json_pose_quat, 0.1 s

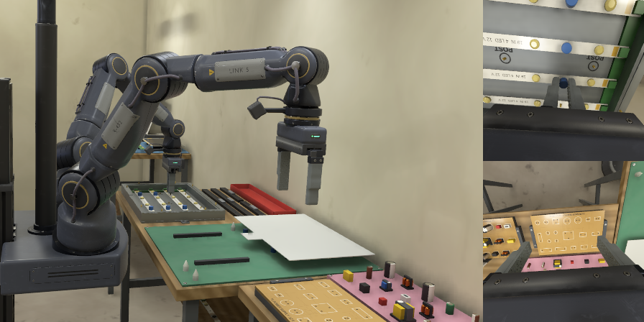R 387 -618 258, 0 0 -100, 0 100 0, 110. L 415 452 31, 0 0 -100, 1 100 0, 14. Base. Camera -70 -1522 465, 35 92 -15, 94 -35 6
{"right": {"position": [0.387, -0.618, 0.258], "rotation": [0.001, 0.000, -1.000, 0.000], "gripper": 0.110}, "left": {"position": [0.415, 0.452, 0.031], "rotation": [0.000, -0.004, -1.000, 0.001], "gripper": 0.014}, "base": [0.000, 0.000, 0.000]}

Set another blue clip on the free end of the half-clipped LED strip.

{"right": {"rotation": [0.000, 0.000, -1.000, 0.000]}, "left": {"position": [0.416, 0.452, 0.026], "rotation": [0.000, -0.004, -1.000, 0.000], "gripper": 0.000}}
